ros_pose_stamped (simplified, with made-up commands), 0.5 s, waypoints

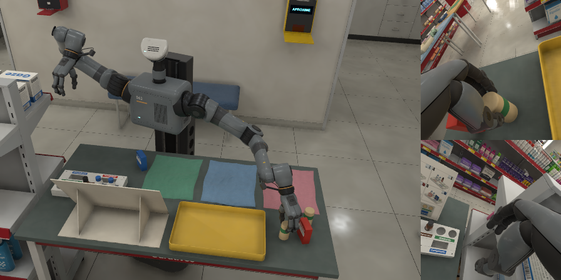R 372 -277 444, 1 -1 -100, 100 -8 1, 58, tips 17 10 124, 27 84 124, 6 84 124, -13 40 67. L 393 764 71, 1 1 -100, -69 -72 -2, 32, tips 17 -20 124, 25 -68 124, 6 -68 124, -13 -40 60. Base. Camera 1549 848 1200, -78 -29 -55, -38 92 4
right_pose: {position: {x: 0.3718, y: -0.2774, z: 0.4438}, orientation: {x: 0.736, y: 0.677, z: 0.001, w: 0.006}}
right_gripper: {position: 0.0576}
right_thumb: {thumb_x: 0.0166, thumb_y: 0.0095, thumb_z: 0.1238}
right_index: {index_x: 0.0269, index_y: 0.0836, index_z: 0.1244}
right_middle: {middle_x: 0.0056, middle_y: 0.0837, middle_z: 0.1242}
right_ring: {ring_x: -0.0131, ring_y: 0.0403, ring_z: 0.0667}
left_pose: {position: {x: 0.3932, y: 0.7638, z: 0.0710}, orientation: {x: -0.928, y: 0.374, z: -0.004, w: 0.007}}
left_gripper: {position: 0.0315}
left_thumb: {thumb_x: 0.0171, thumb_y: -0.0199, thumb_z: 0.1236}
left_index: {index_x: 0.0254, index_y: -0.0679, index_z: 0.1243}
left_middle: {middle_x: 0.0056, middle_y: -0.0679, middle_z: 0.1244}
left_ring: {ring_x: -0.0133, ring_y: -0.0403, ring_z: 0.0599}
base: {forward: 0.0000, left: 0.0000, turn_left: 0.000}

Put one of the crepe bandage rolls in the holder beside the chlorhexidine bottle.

right_pose: {position: {x: 0.3717, y: -0.2776, z: 0.4438}, orientation: {x: 0.736, y: 0.677, z: 0.001, w: 0.006}}
right_gripper: {position: 0.0579}
right_thumb: {thumb_x: 0.0167, thumb_y: 0.0096, thumb_z: 0.1238}
right_index: {index_x: 0.0266, index_y: 0.0838, index_z: 0.1244}
right_middle: {middle_x: 0.0056, middle_y: 0.0838, middle_z: 0.1242}
right_ring: {ring_x: -0.0131, ring_y: 0.0403, ring_z: 0.0668}
left_pose: {position: {x: 0.3934, y: 0.7634, z: 0.1020}, orientation: {x: -0.928, y: 0.374, z: -0.004, w: 0.007}}
left_gripper: {position: 0.0150}
left_thumb: {thumb_x: 0.0171, thumb_y: -0.0282, thumb_z: 0.1226}
left_index: {index_x: 0.0254, index_y: -0.0627, index_z: 0.1243}
left_middle: {middle_x: 0.0056, middle_y: -0.0627, middle_z: 0.1234}
left_ring: {ring_x: -0.0134, ring_y: -0.0421, ring_z: 0.0563}
